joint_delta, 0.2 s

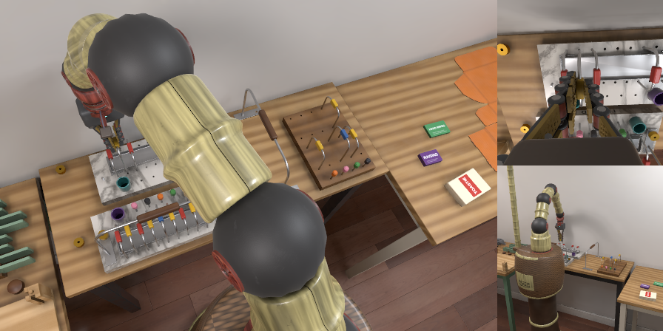R joints -22 38 30 72 0 40 16, 649 250 121, 0 0 -100, 11 -99 0, 11. Torso joints 412. Base. Camera 85 142 1005, 40 -22 -89, -30 -95 10

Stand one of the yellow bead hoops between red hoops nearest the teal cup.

R500501501500500498500489 B500500500
